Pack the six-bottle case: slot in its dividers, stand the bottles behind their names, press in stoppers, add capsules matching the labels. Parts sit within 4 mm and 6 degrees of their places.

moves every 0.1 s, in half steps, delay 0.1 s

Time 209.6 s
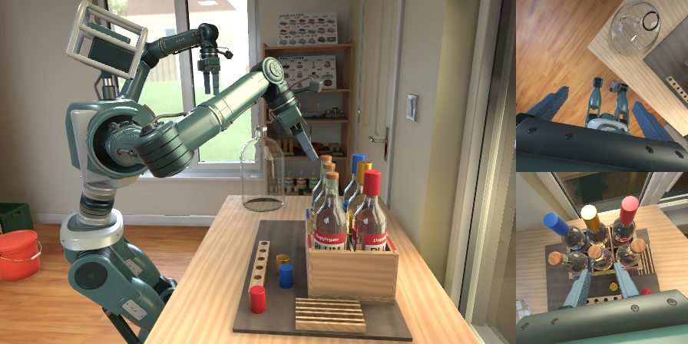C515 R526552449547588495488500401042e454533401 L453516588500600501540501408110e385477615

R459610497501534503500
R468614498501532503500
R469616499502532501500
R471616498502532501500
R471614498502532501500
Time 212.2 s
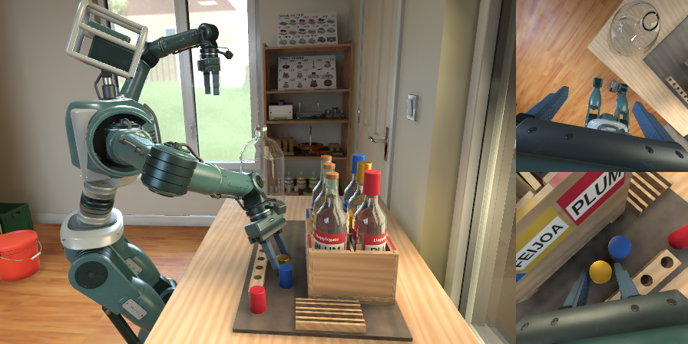C515 R511617448538588473441500420042e457540403 L453516588500600501540501408110e385477616

hold
R500500500500500500497
hold
R500500500500500500497
hold
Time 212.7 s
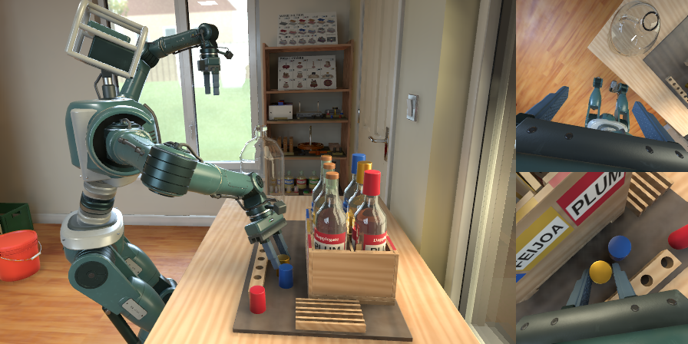C515 R512617448538588473441500420034e457540403 L453516588500600501540501408110e385477616

R500500500500500500497
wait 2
R500486500
R500470500
R500442500
R503416499498500499500
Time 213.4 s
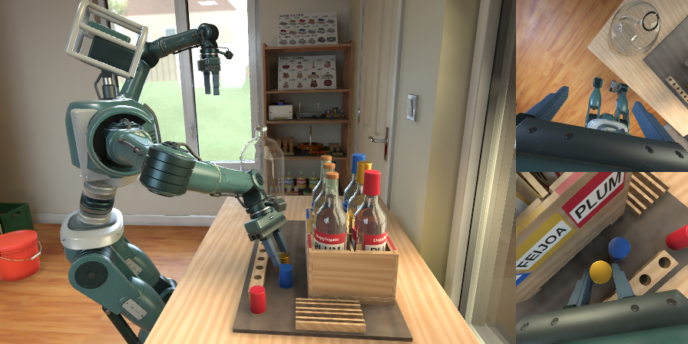C515 R511613448538589473440500420033e455540401 L453516588500600501540501408110e385477616

R504398500498498499500
R509392501498494499500
R512390503499492502500
R516388505499492502500
R517388506498490499500
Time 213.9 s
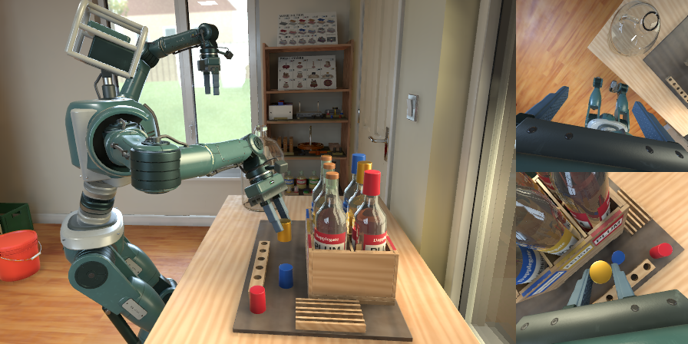C515 R513586449538589474444500417033e452537400 L453516588500600501540501408110e385477616

R517390504498490499500
R517390504500490500500e514472511 Le501500498
R517390506500490500500
R522388507498490499500
R530396510498488499500
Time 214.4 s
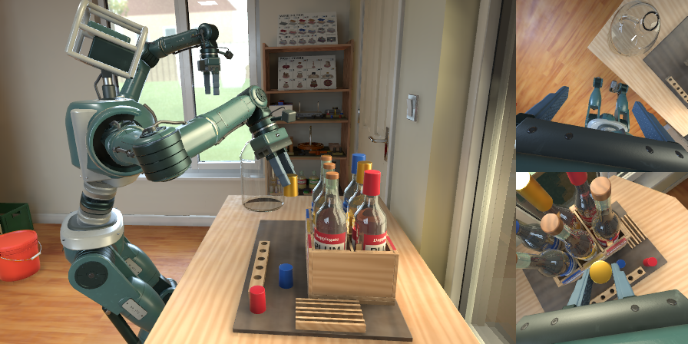C515 R517557450541589478452500412033e457530403 L453516588500600501540501408110e385477616

R548412517498486499500
R560434522500486500500
R554462520500488500500
R539486513499492497500
R520498506499496497500
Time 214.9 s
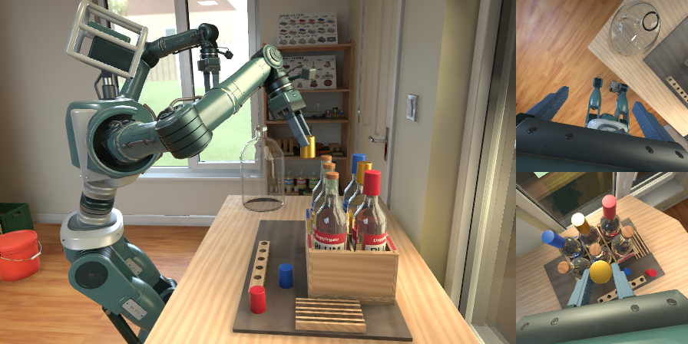C515 R529540455542589482462500407033e465523411 L453516588500600501540501408110e385477616

hold
hold
hold
hold
R510502495
R523504491
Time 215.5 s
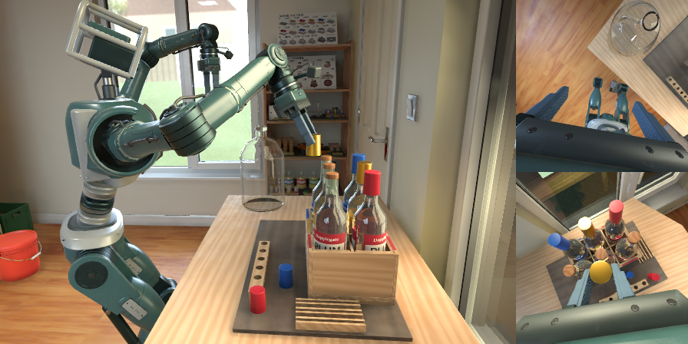C515 R531540455544588483463500407033e465523411 L453516588500600501540501408110e385477616

R538508486
R544510483
R535518487
R517524492
R506528499
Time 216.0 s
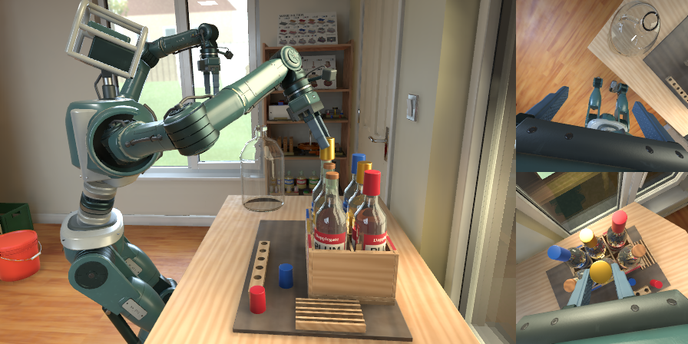C515 R539543452543588483463500407033e467524413 L453516588500600501540501408110e385477616

R500530500
R500536500
R500544500
R499540502e490508489
R500534500502500501500e494504494
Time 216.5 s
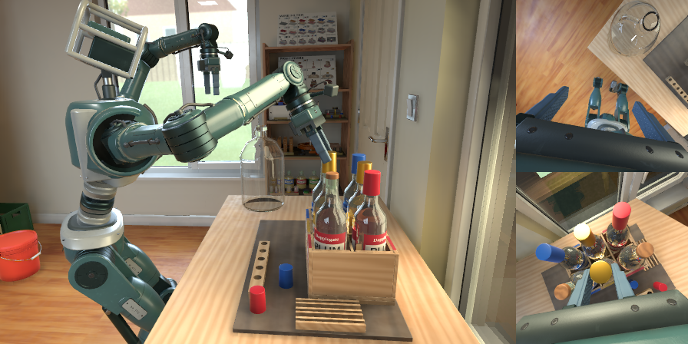C515 R540553451544588482463500407033e465527411 L453516588500600501540501408110e385477616

R499524502e496504495
R500520500
R500512500
hold
hold
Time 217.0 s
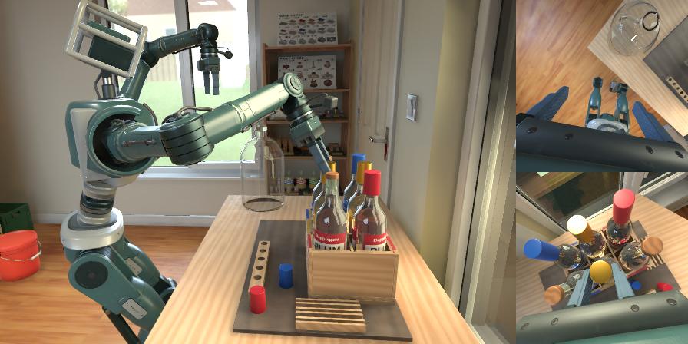C515 R540557452544588483463501407033e465528410 L453516588500600501540501408110e385476616

R500510500499500502509
hold
hold
hold
R500496500
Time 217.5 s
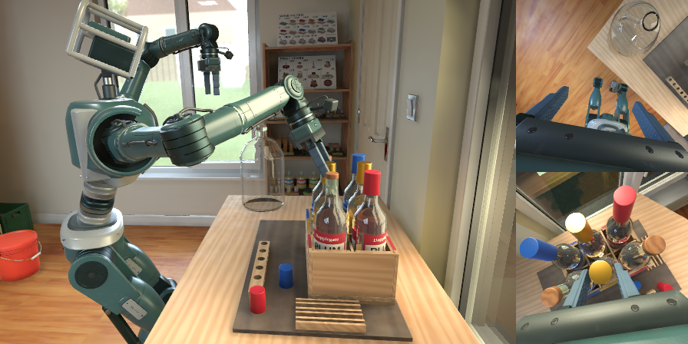C515 R540558452543588483463500407042e465528410 L453516588500600501540501408110e385476616

R501484498
R499470497
R485450490500498500500
R464442482500496500500
R437458464500492500500
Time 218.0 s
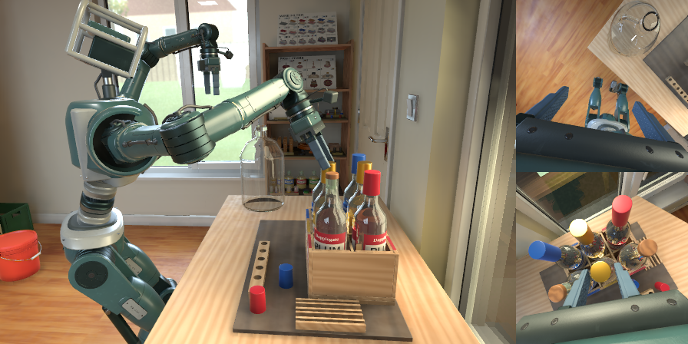C515 R538550450544588483464500407042e463526409 L453516588500600501540501408110e385476616

R417490451500490500500
R419532452500488500500
R433566464500488500500
R456594479501488503500
R473608490501488503500
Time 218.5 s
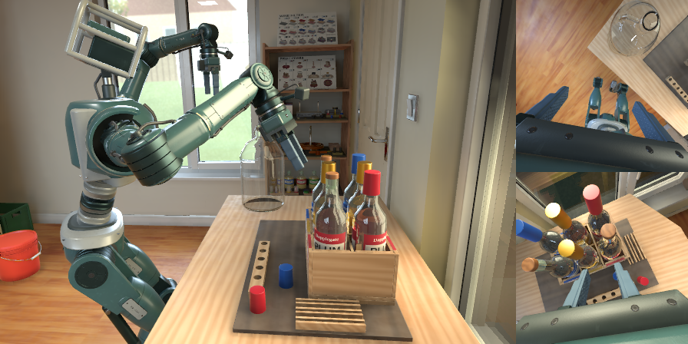C515 R520555440546588487473500404042e446537396 L453516588500600501540501408110e385476616

R483614494502490501500e448532481
R483614494500490500500e452528483
R483612494500490500500e457524486
R483612494502488501500
R483608494502490501500
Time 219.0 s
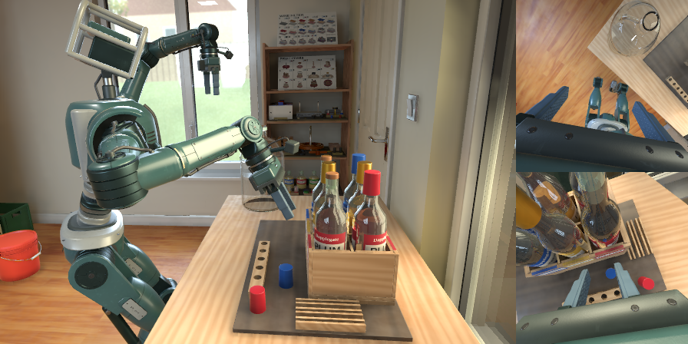C515 R515585438546588491482500402042e434543392 L453516588500600501540501408110e385477616

R484596495500492500500
R488570497500494500500
R492544497
R497520498501498498500
hold
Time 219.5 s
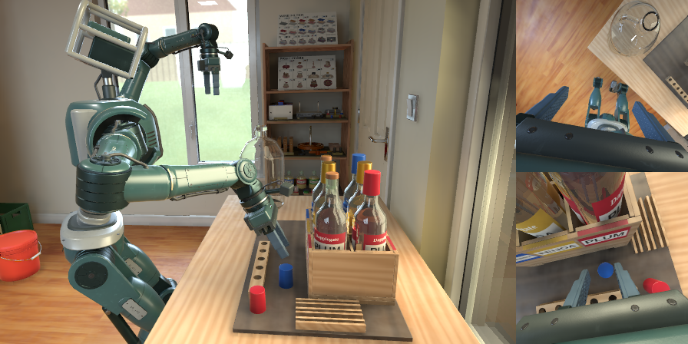C515 R512604437546588494488500401042e431543391 L453516588500600501540501408110e385477616

R500500500
hold
R500502500
R501510498
R501520498
R501534498
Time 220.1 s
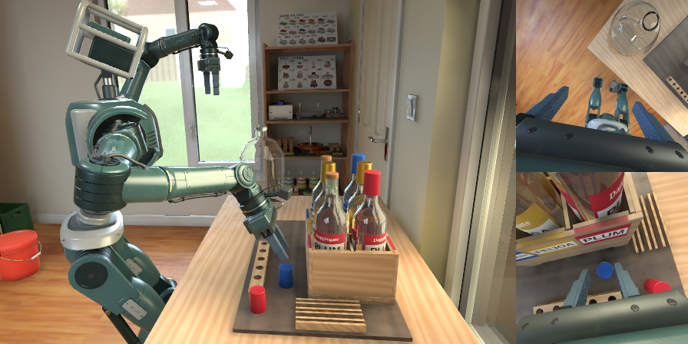C515 R512605436547588494488500401042e431543391 L453516588500600501540501408110e385477616

R499546497501500503500
R499546497
R498536499
R500526500
R500522500
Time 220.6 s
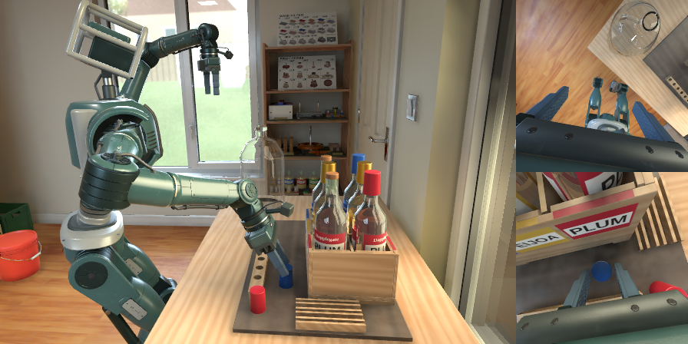C515 R512615436546589495488500401042e434542392 L453516588500600501540501408110e385477616

hold
R500504500
hold
R500500500500500500497
R500500500500500500496
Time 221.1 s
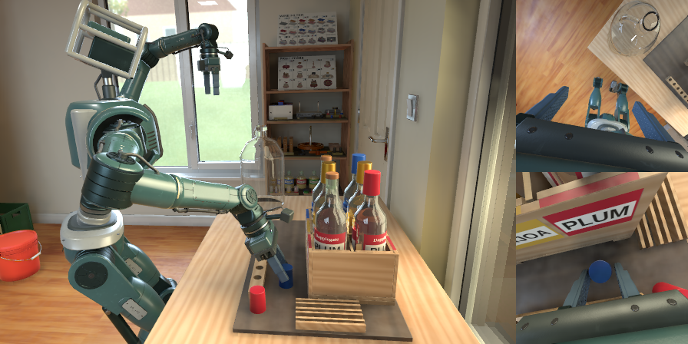C515 R512618436546589495488500401039e435542392 L453516588500600501540501408110e385477616

R500500500500500500497
hold
R500500500500500500497
hold
R500500500500500500497
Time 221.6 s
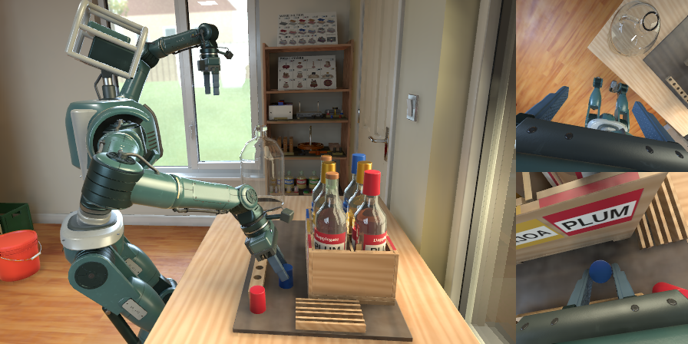C515 R512618436546589495488500401033e435542392 L453516588500600501540501408110e385477616

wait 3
R500486500e489508498
R500470500
R500444500
R502422501
R506402509498500499500
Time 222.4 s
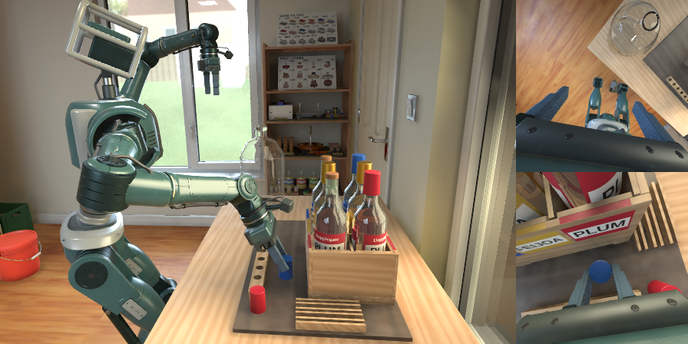C515 R512607436546589495488500401033e431543391 L453516588500600501540501408110e385477616

R511396519
R518396528
R520398535
R521398537
R521400537
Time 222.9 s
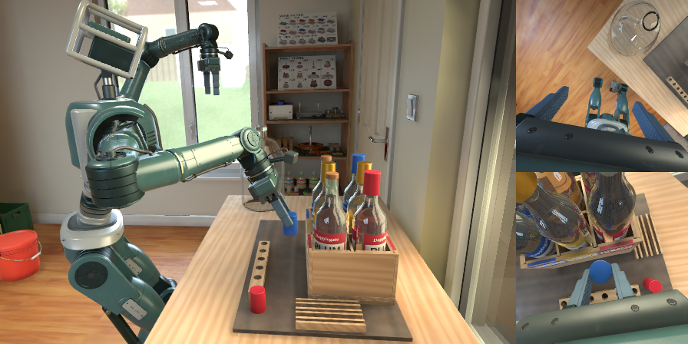C515 R516580443546589495488500401033e439541393 L453516588500600501540501408110e385477616

R521400537
R523400539498500499500
R525402542
R528406549e562454540
R532414557e564446549
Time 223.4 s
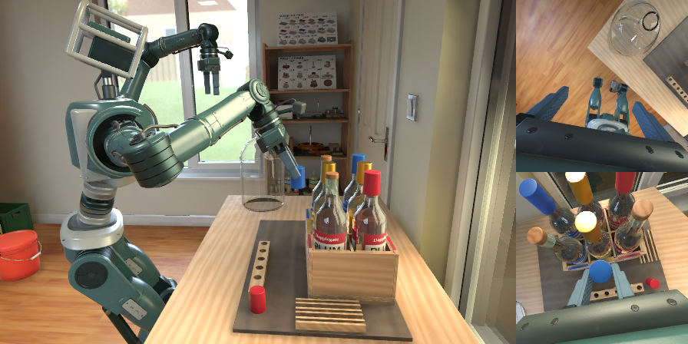C515 R522555455546589495489500401033e455532402 L453516588500600501540501408110e385477616

R537420564e563440557
R537440572
R537460572
R531480556
R520492535
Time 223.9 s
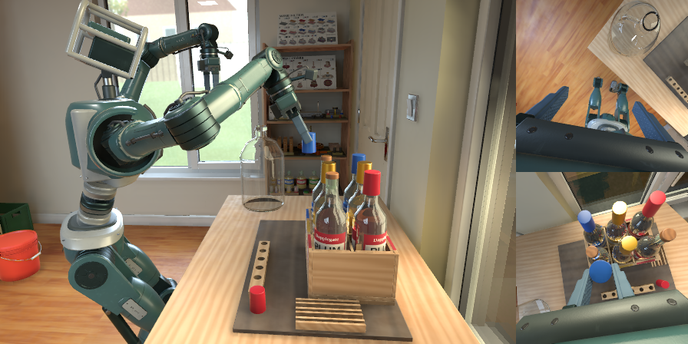C515 R531540472546589495489500401033e469520416 L453516588500600501540501408110e385477615

R509498515
hold
hold
hold
R511502498
R524504496
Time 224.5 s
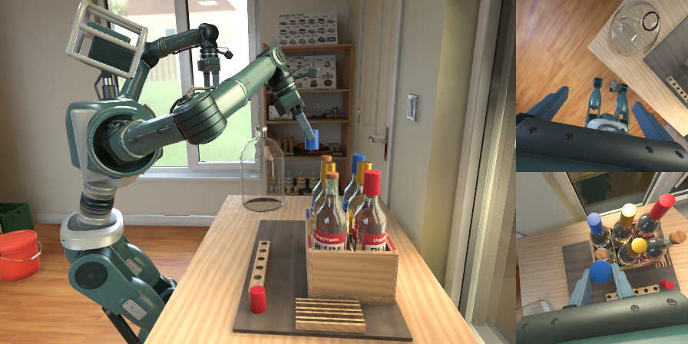C515 R533540474546588495489500401033e470519418 L453516588500600501540501408110e385477615

R539506495
R547508494
R535516497
R518522498
R506526499
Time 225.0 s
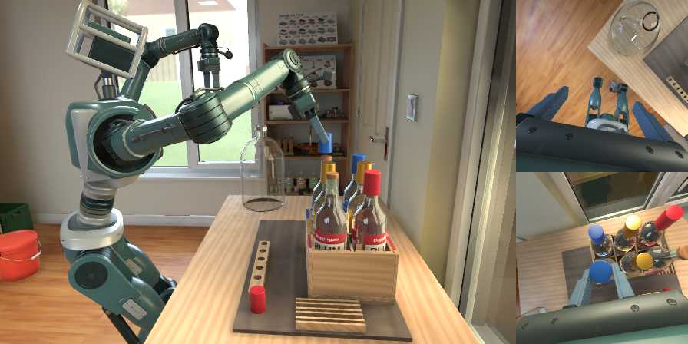C515 R542544473546589495489500401033e472520420 L453516588500600501540501408110e385477616

R503530499
R500538500
R500544500
R500542500
R500534500
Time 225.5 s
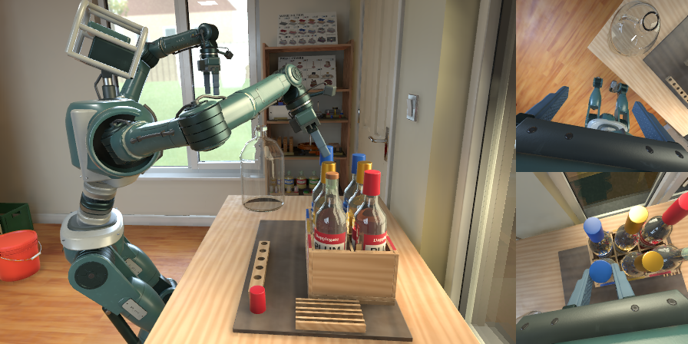C515 R542553472547588495488500401033e472524419 L453516588500600501540501408110e385477616

R499526502
R500520500
R500512500
hold
hold
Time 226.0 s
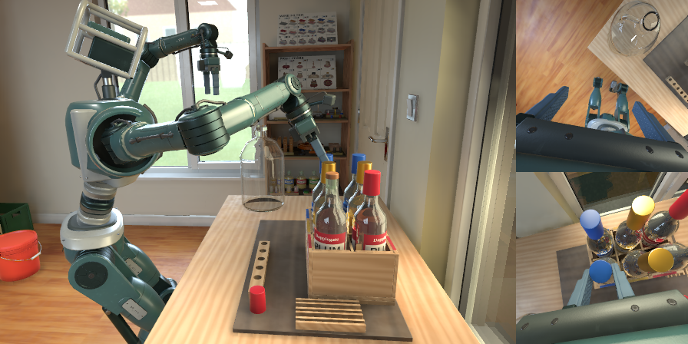C515 R542557473547588495488500401033e472525418 L453516588500600501540501408110e385477616

R498508499499500502509
hold
hold
hold
R500494500
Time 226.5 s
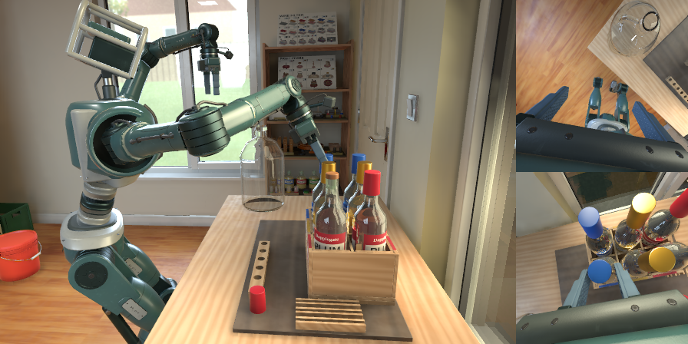C515 R542558472547588494488500401042e472525418 L453516588500600501540501408110e385477615

R502484501
R499468497e500482504
R490448486
R476432470500502500500
R456444443500506500500
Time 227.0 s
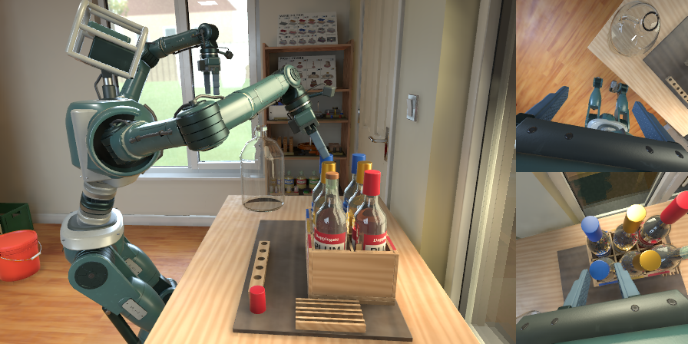C515 R540548470546588494488500401042e470522417 L453516588500600501540501408110e385477616

R439466422500508500500
R432500413500508500500
R435528417500506500500
R443558427499506502500
R449580436499506502500
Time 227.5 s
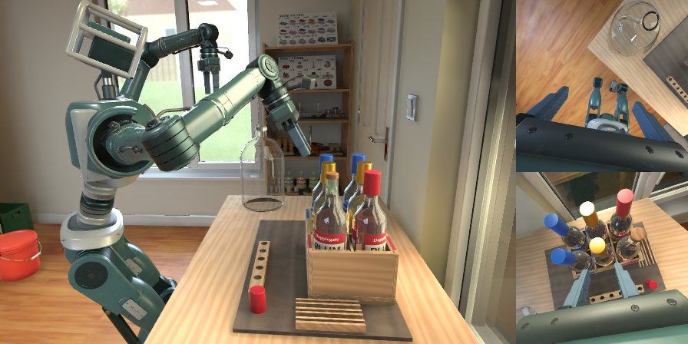C515 R524549449546588492482500402042e455531402 L453516588500600501540501408110e385477616

R453590441
R452590442502504501500
R452588442502506501500
R453588443502506501500e409548472
R453590443500504500500e409548482
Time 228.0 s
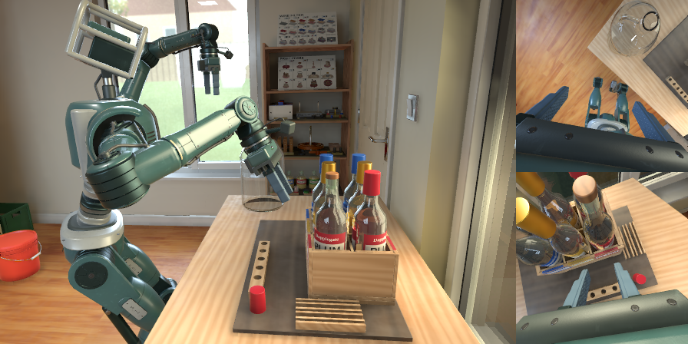C515 R511573434546588490477500403042e432544392 L453516588500600501540501408110e385477616

R453588443500504500500e408540488
R453588443500506500500e404532493
R454588442502506501500e406528498
R457584446500504500500e414522504
R459576449500504500500
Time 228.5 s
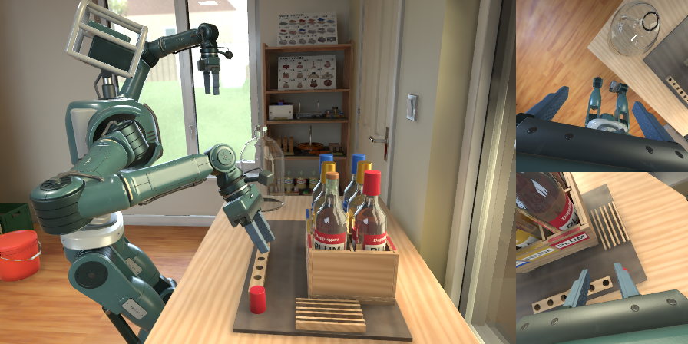C515 R499596419545588488473500404042e409553390 L453516588500600501540501408110e385476616

R469556463500504500500
R482534476
R493516488
hold
hold
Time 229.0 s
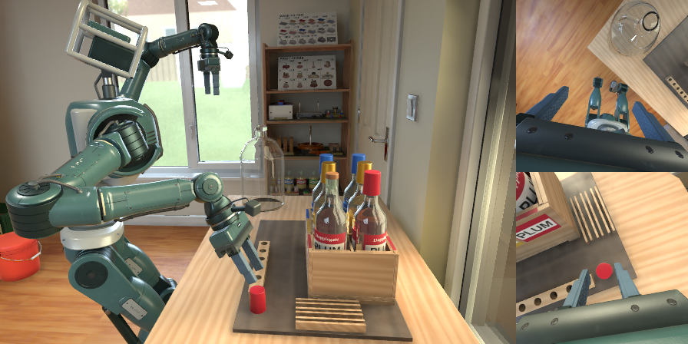C515 R494604413545588487472500404042e401553391 L453516588500600501540501408110e385476616

hold
R500508500
R500520500
R498536499
R498546499e502508501
R500544500e502510501
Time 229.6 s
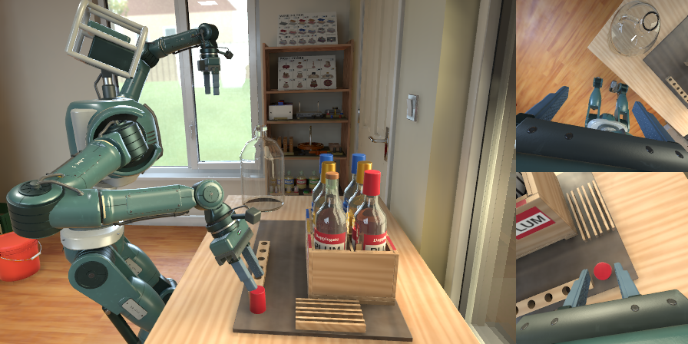C515 R494611413545588486472500404042e401554391 L453516588500600501540501408110e385477616

R500536500e503510502
R500528500
R499522502
hold
hold
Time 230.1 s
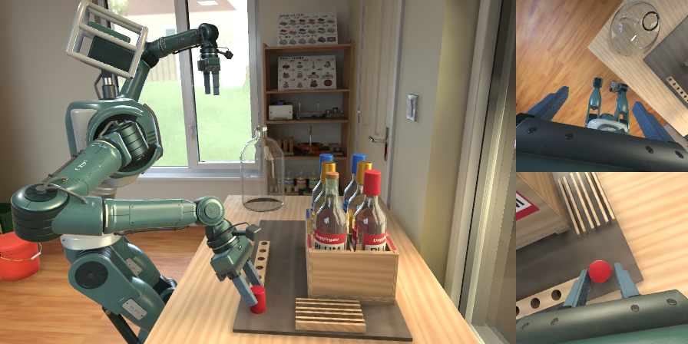C515 R494618413545588487472500404042e402555391 L453516588500600501540501408110e385477616

R500500500
R500500500500500500497
hold
R500500500500500500497
hold
R500500500500500500497
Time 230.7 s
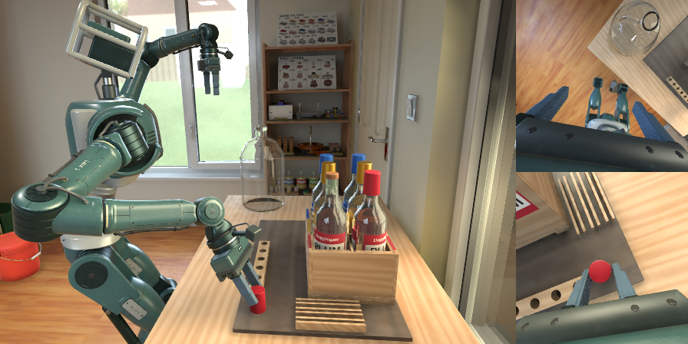C515 R494618413545588487472500404036e402555391 L453516588500600501540501408110e385477616

hold
R500500500500500500497
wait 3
R500486500
R501466498
R501436498
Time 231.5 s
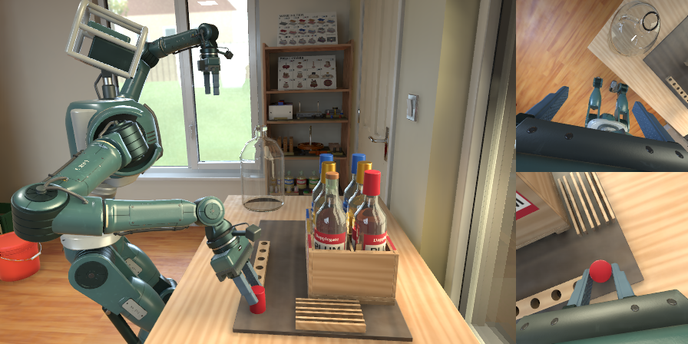C515 R494616413545588486472500404034e401554391 L453516588500600501540501408110e385477616

R503412502e494496498
R513398509e517496496
R528392516e545488493
R540394523e569482492
R546396525e580482495
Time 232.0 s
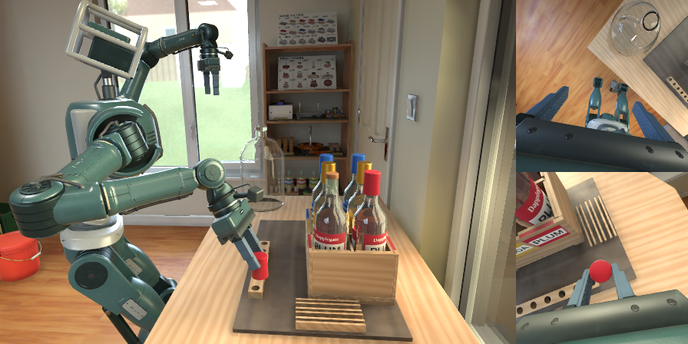C515 R498591415545588487472500404034e408552390 L453516588500600501540501408110e385477616

R547396526e587478499
R546396528497500501500e587472502
R548396529e593466508
R549398527
R553400529
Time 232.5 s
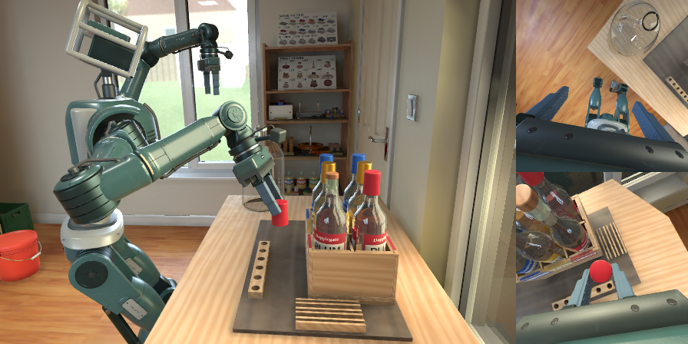C515 R510564423545589487472500404034e432544391 L453516588500600501540501408110e385477616

R554402530
R556410534
R558424535
R550452530
R535478520
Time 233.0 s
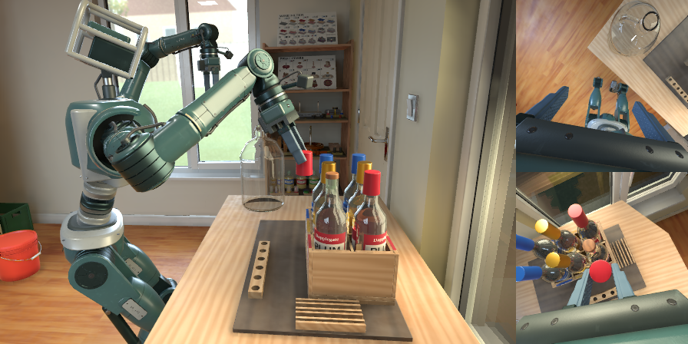C515 R525541431544589487472500404034e452532400 L453516588500600501540501408110e385477615

R518494509
hold
hold
hold
hold
hold
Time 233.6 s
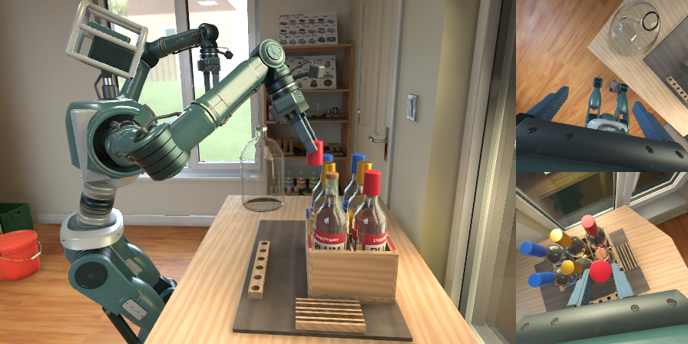C515 R528540433544589487472500404034e454531401 L453516588500600501540501408110e385477616

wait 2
R509502497
R522504493
R538508489
R544510488
R533516490
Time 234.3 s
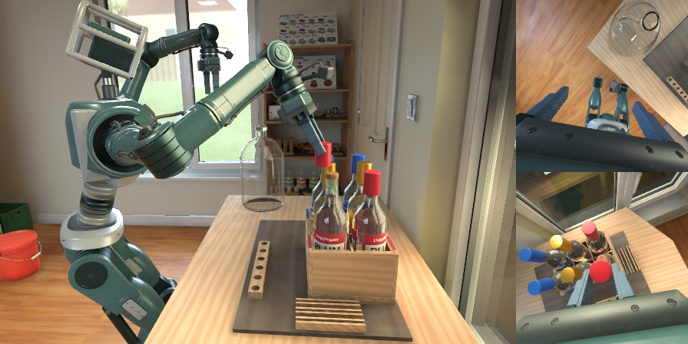C515 R534542431544589487472500404034e456531403 L453516588500600501540501408110e385477616

R518522495
R507528497
R503532499
R500538500
R499544502
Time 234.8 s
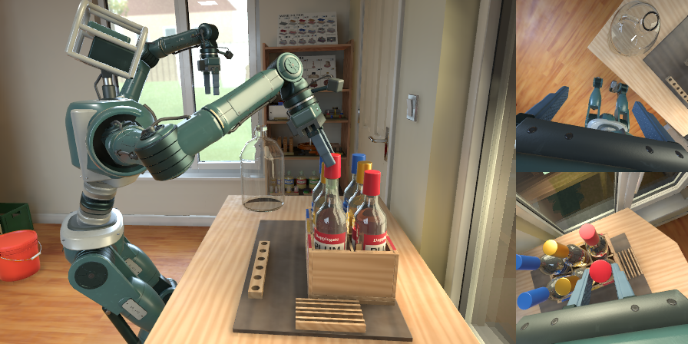C515 R537549430545589487472500404034e455533402 L453516588500600501540501408110e385477616

R500540500
R500534500
R500526500
R499520502
R499510502
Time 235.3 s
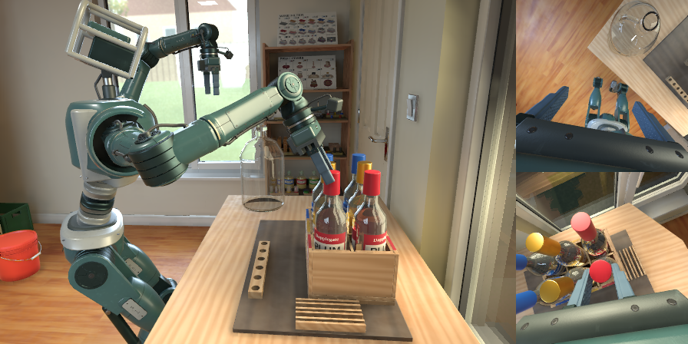C515 R537557430545588487471500404034e453534400 L453516588500600501540501408110e385477616

R500510500
hold
hold
R500510500501500503509
hold
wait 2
